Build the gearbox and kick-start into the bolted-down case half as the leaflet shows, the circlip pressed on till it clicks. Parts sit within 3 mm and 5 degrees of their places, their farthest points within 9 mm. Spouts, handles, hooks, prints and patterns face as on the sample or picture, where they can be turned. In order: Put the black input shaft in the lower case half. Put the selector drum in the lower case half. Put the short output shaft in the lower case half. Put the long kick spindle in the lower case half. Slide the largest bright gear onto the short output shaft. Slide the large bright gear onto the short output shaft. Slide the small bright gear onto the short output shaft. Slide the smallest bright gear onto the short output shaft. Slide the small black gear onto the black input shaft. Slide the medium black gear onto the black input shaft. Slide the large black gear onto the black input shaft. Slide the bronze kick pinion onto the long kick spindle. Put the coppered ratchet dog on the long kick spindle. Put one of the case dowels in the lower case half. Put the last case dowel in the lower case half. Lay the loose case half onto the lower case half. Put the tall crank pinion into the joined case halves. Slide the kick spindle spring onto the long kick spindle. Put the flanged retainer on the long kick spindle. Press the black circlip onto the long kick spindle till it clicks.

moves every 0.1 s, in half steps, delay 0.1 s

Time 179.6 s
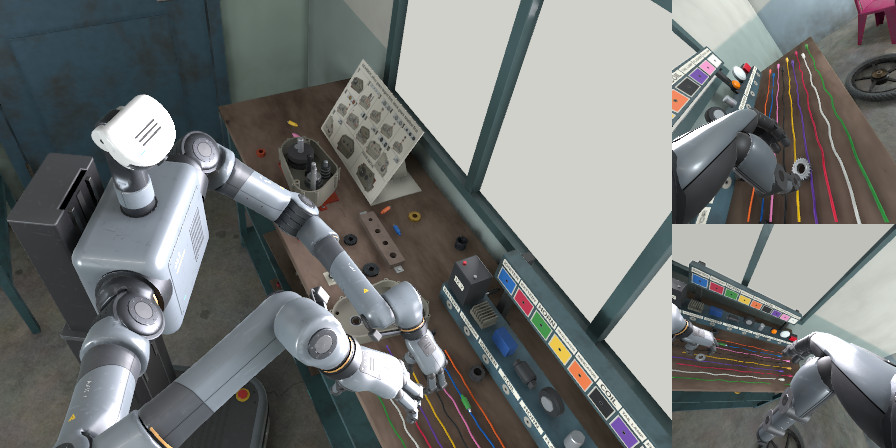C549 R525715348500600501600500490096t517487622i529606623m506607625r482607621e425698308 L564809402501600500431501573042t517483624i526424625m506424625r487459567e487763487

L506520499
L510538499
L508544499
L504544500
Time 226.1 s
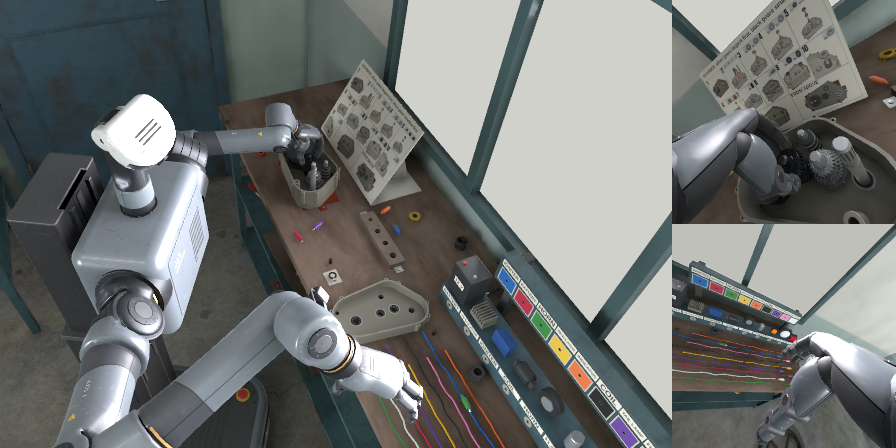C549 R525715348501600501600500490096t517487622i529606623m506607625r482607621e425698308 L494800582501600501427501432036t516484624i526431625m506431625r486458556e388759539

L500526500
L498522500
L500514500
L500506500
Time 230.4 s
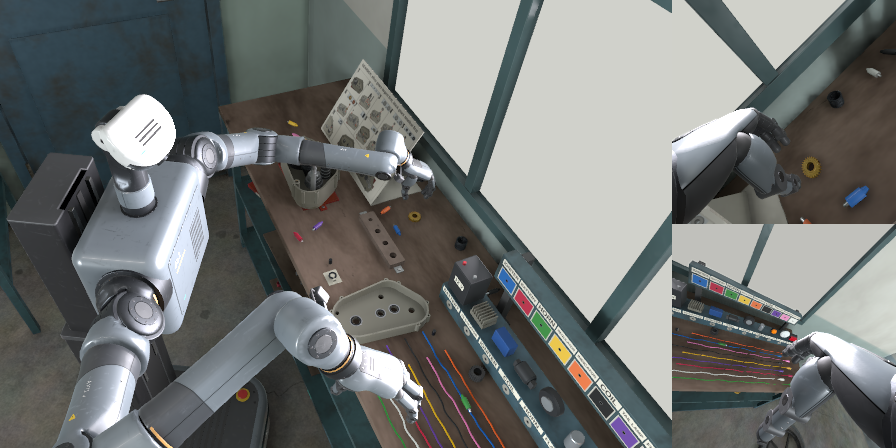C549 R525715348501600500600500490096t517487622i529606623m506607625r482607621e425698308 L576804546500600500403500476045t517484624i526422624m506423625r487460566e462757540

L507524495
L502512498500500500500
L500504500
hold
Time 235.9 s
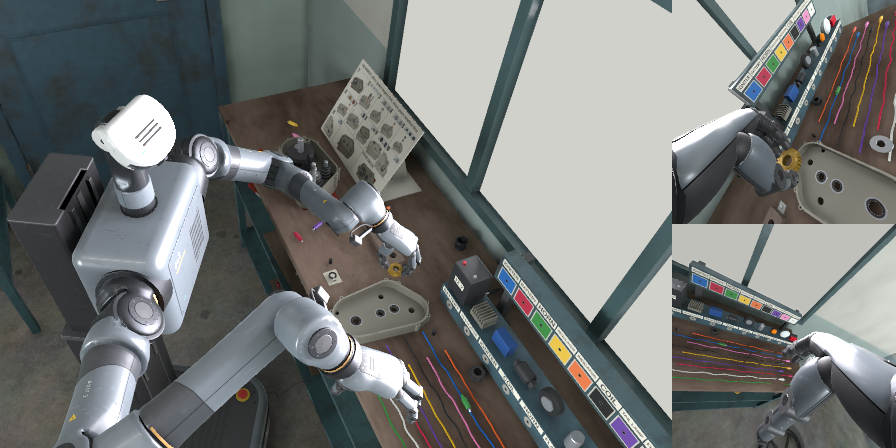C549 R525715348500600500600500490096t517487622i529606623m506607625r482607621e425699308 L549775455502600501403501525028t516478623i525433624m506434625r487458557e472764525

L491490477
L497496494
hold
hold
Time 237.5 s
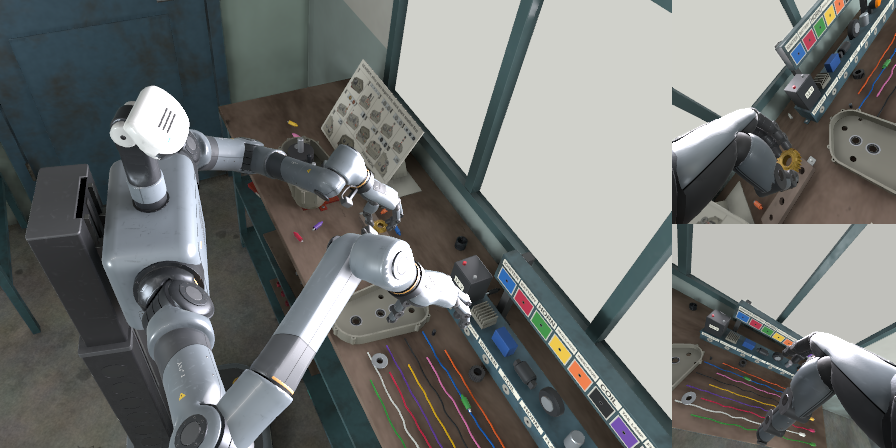C549 R553715395500600501597500525096t517487622i529606623m506607625r482607621e477699326 L539773500501600501400501493028t516478623i525433624m506434625r487458557e442763545

R498498502 B510501578
B509501577
B509501574
B509501570
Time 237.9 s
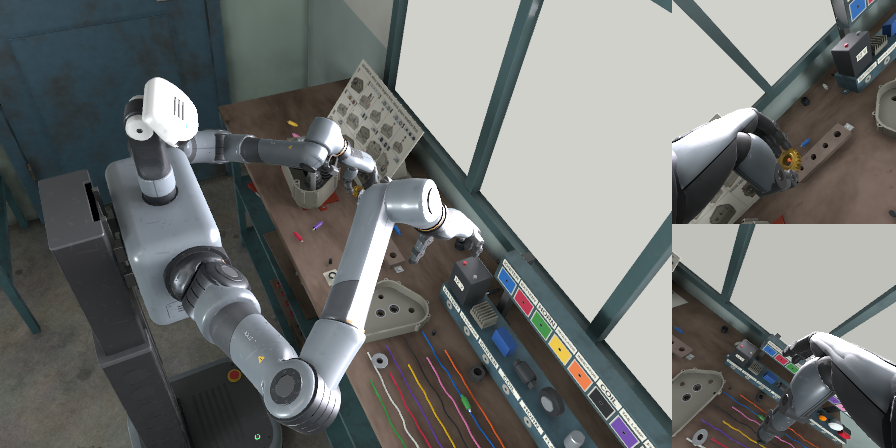C549 R563715433500600501588500547096t517487622i529606623m506607625r482607621e505699347 L525773531501600501405501470028t516478623i525433624m506434625r487458557e419763551

B507501563
R500500498 B506501556
B506501548
L500498496 B505500539
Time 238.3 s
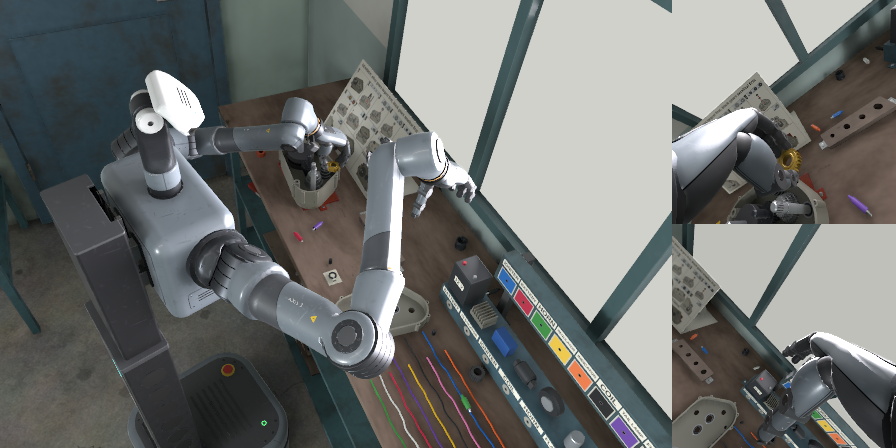C549 R563715463500600501578500563096t517487622i529606623m506607625r482607621e522699367 L507773552501600501412501452028t516478623i525433624m506434625r487458557e402763552

R502500496 B504500529
B502500519
L502498498 B501500508
L502498496
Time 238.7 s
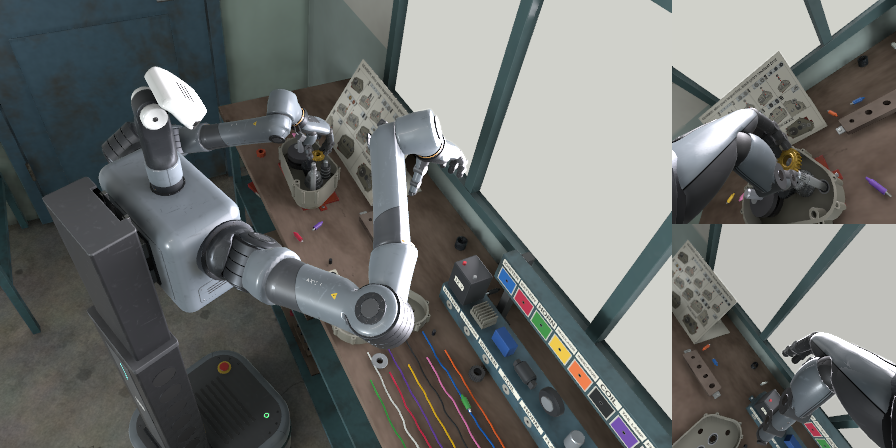C549 R562715476500600500573500569096t517487622i529606623m506607625r482607621e527699374 L499773560501600501416501445028t516478623i525433624m506434625r487458557e395763552

R500498496
R500500498
hold
hold
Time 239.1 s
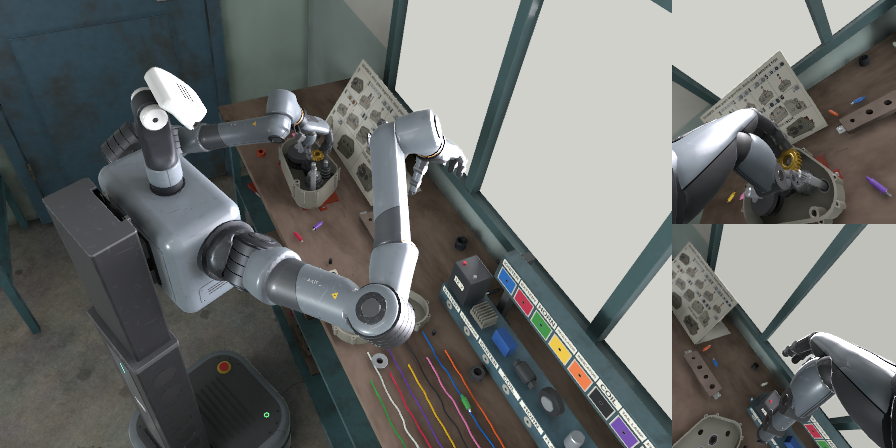C549 R562715475500600501573500569096t517487622i529606623m506607625r482607621e527699374 L500773559501600502416501446028t516478623i525433624m506434625r487458557e396763552

hold
hold
L492494503
L487490508500498500500
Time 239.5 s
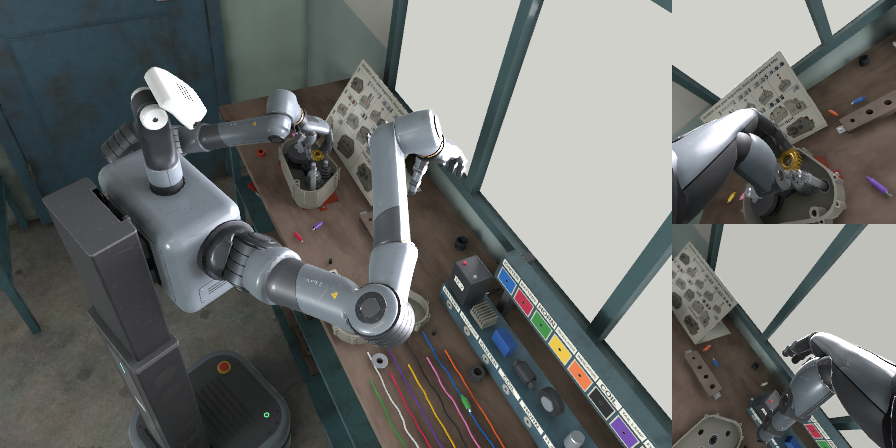C549 R562715475500600501573500569096t517487622i529606623m506607625r482607621e527699374 L499773560501600502416501446028t516478623i525433624m506434625r487458557e395763552

L489492505
L494498503
hold
hold
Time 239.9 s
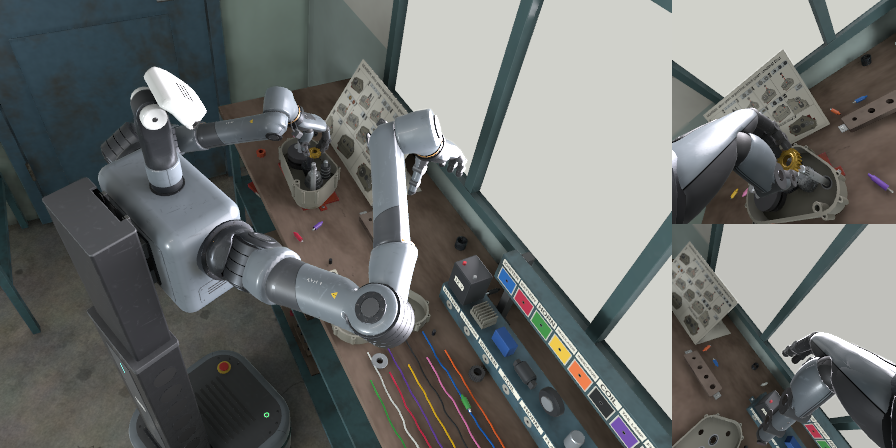C549 R562715475500600501573500569096t517487622i529606623m506607625r482607621e527699374 L497772561501600501417501445028t516478623i525433624m506434625r487458557e394763552

L500498500
hold
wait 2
L500514500
L500530500
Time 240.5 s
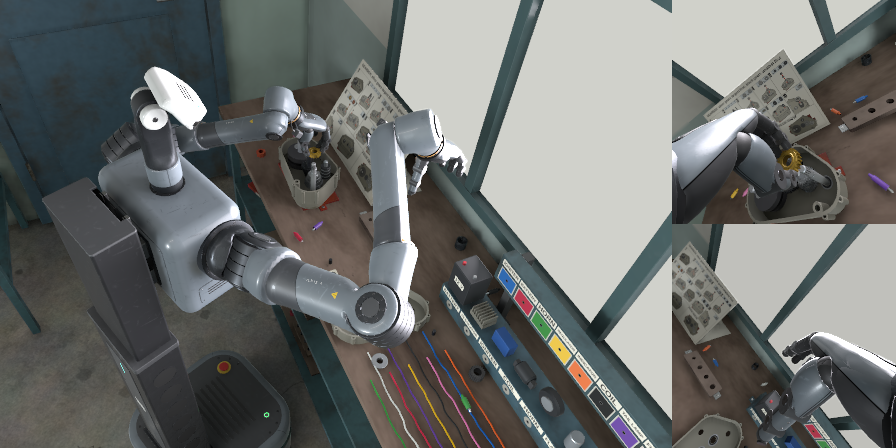C549 R562715475500600501573500569096t517487622i529606623m506607625r482607621e527699374 L497773561501600502417501445028t516478623i525433624m506434625r487458557e394763552

L498536498
L498534500
L500524500
L500516498
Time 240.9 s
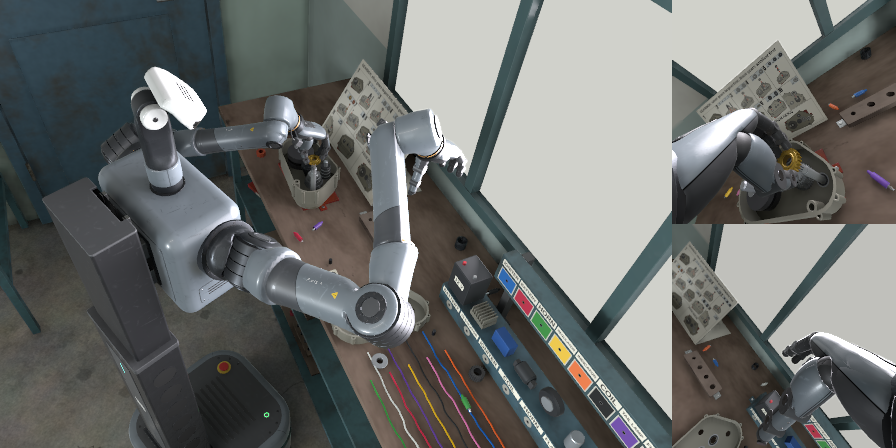C549 R562715475500600501573500569096t517487622i529606623m506607625r482607621e527699374 L497780561500600502417501445028t516478623i525433624m506434625r487458557e392766550

L500510498
L500508500
hold
hold
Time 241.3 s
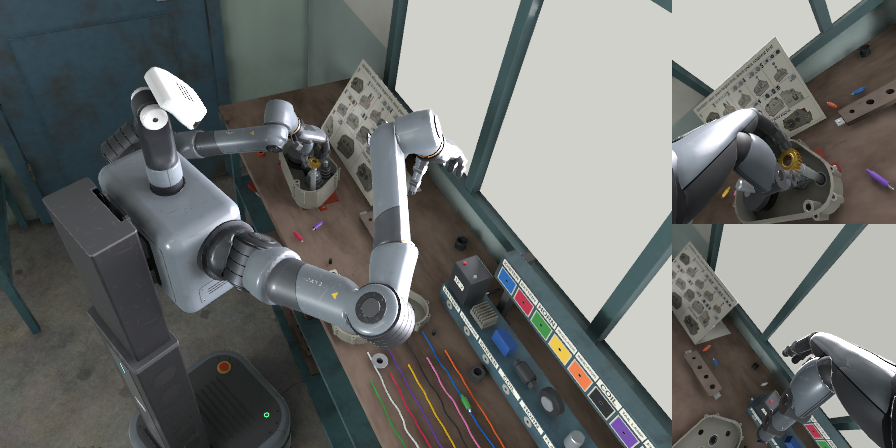C549 R562715475500600501573500569096t517487622i529606623m506607625r482607621e527699374 L497782561501600502417501445028t516478623i525433624m506434625r487458557e391766550

hold
L500516500
L500532500498500500500
L500546500496500502500
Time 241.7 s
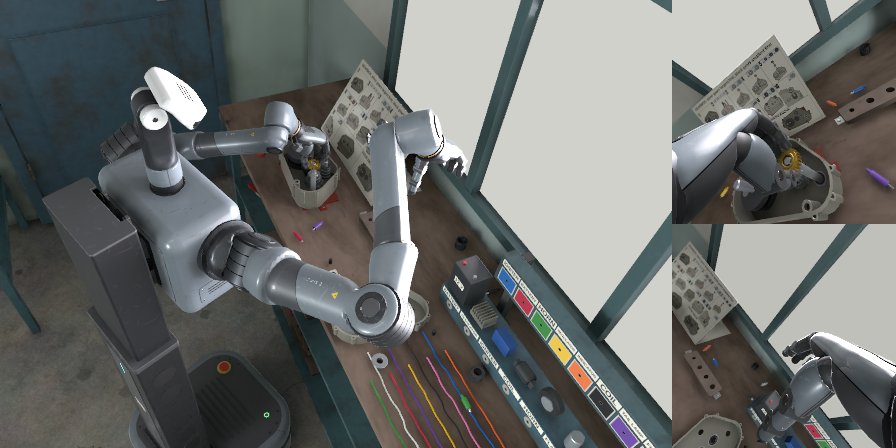C549 R562715475500600501573500569096t517487622i529606623m506607625r482607621e527699374 L497786561500600501417501445028t516478623i525433624m506434625r487458557e390767549

L500554500
L500558500498500502500
L500556500498500504500
L500546500
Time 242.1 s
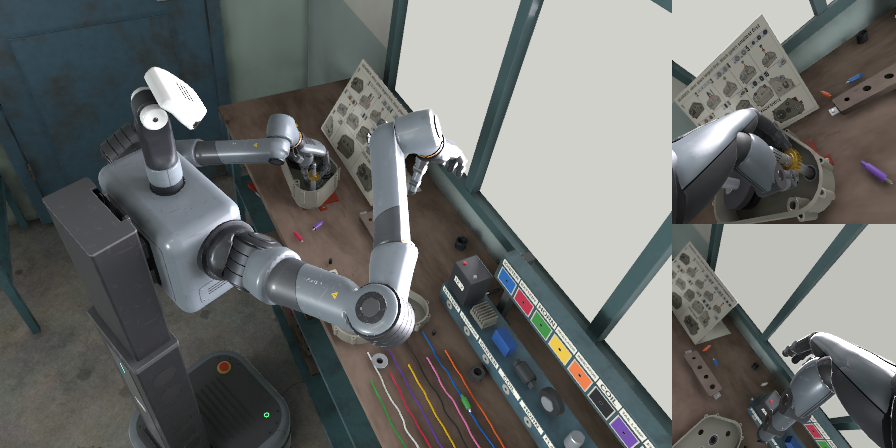C549 R562715475500600501573500569096t517487622i529606623m506607625r482607621e527699374 L497798561498600499417497445028t516478623i525433624m506434625r487458557e389770546

L500536500t501487498m500508497r500499499
L500526500498500500500
L500518500
hold
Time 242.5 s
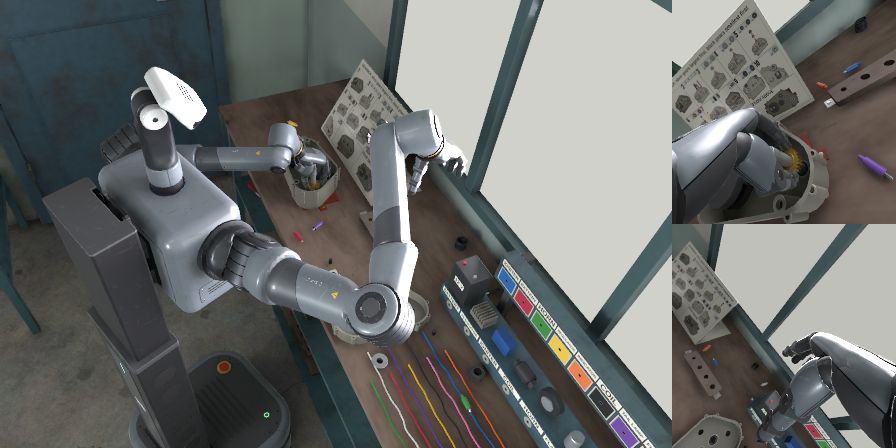C549 R562715475500600501573500569096t517487622i529606623m506607625r482607621e527699374 L498804561497600498417496445028t516478624i525433624m506435624r486457556e389772545

L498502500
hold
hold
L500498500500500502500t501490498i500505499m500505498
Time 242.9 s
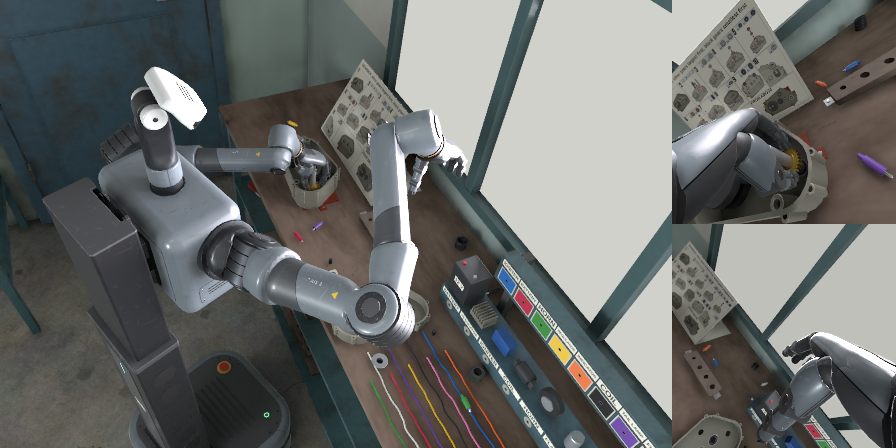C549 R562715475500600501573500569096t517487622i529606623m506607625r482607621e527699374 L497805561497600498417497445028t516478624i525433624m506435624r486457556e389772544

Lt500496500i500502500m500502500
Lt500501500i500499500m500499500
L500500500t500501500i500499500m500499500
Lt500502500i500498500m500498500
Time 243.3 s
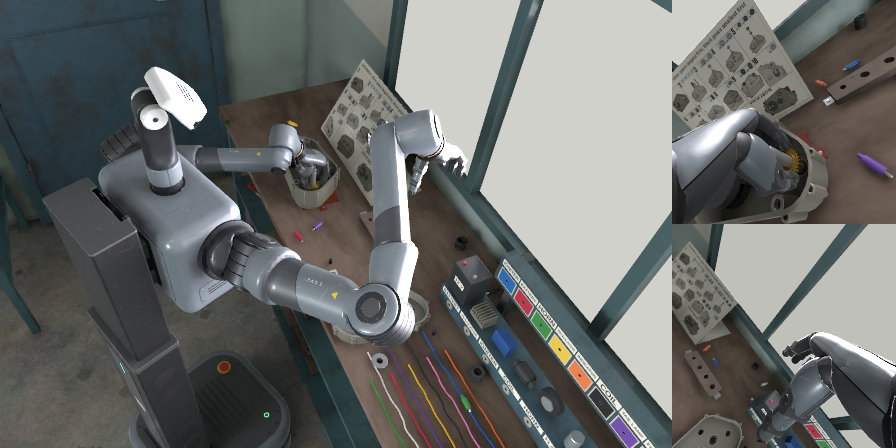C549 R562715475500600501573500569096t517487622i529606623m506607625r482607621e527699374 L498805561496600498417496445030t516480624i525432625m506433625r486457556e389772545

Lt500503500i500497500m500497500r500500501
Lt500502500i500495500m500493500r500501505
Lt501500500
Lm500496500r500501505
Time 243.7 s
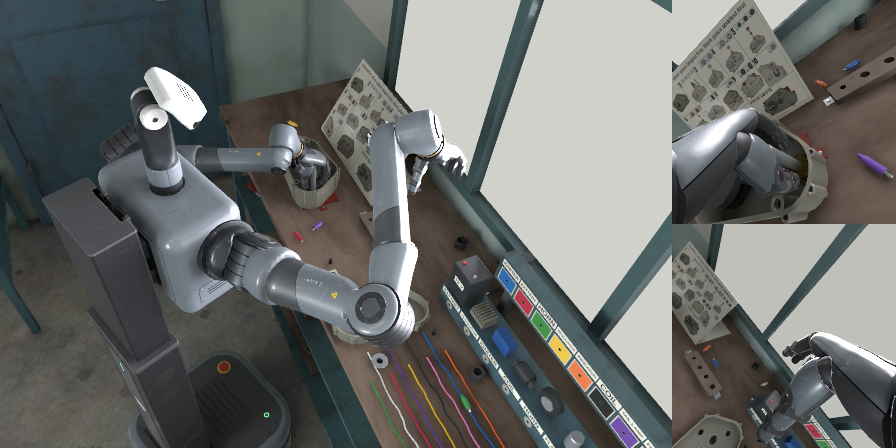C549 R562715475500600501573500569096t517487622i529606623m506607625r482607621e527699374 L498805561496600498417496445037t516482624i526427625m506428625r487458560e389772545

Lt501498500r500501505
Lr500501505
L500496500t500500499i500499500m500499500r500501504
L500476500
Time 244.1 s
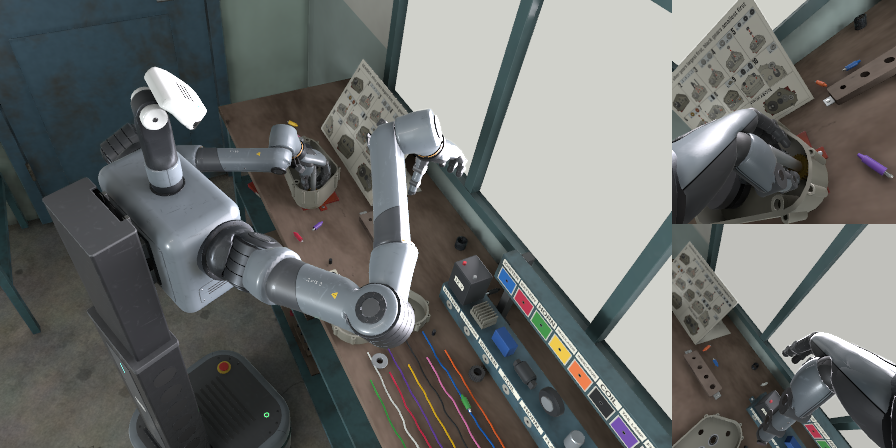C549 R562715475500600501573500569096t517487622i529606623m506607625r482607621e527699374 L498804561496600498417496445037t517480624i526426625m506426625r487459565e389772545

L500452500t500501500
L500424500r500500501e509478523
L495404505
L477416527500502500500
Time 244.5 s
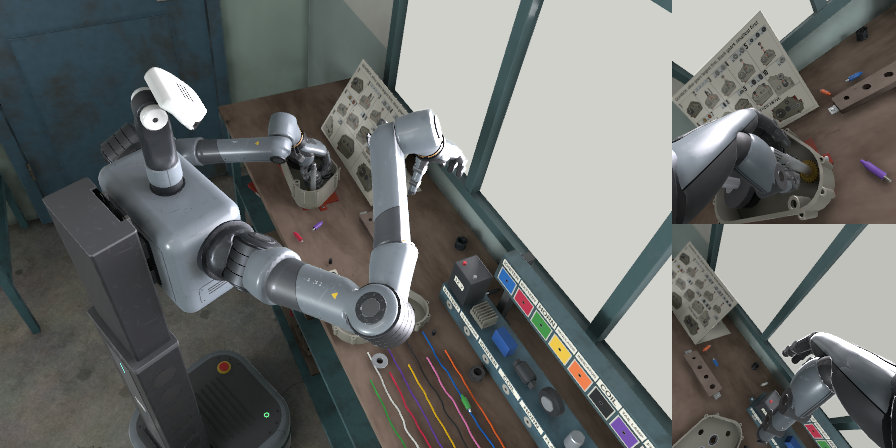C549 R562715475500600501573500569096t517487622i529606623m506607625r482607621e527699374 L497789561497600498417496445039t517481624i526426625m506426625r487460567e391767549

L458442551500504498500
L444478567500506498500
L433504579502508498500
L431518583502508498500
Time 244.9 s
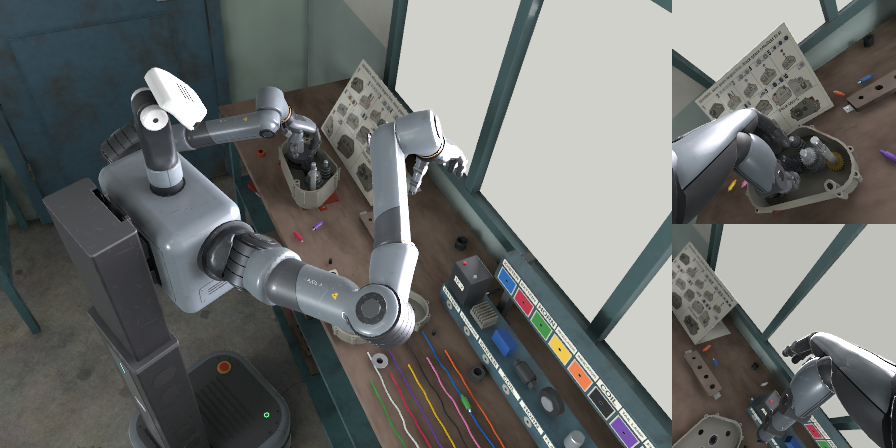C549 R562715475500600501573500569096t517487622i529606623m506607625r482607621e527699374 L486783575498600499414498449039t517481624i526426625m506426625r487459567e380763551

L431520583502508498500
L433524581502508498500
L435530578500506498500
L437540578500506498500
